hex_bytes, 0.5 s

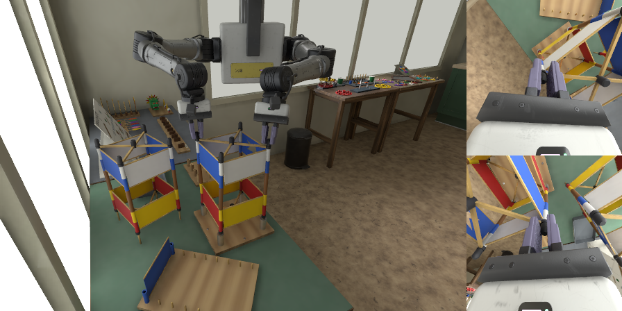R -117 333 746, 4 99 -13, -97 0 -26, 13. L 100 327 683, -13 90 -41, -95 0 30, 13. Camera 676, 0 48 87, 100 1 0

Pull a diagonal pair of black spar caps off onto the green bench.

8017FD8008008007FFFF882A7F07888008007FFFF5
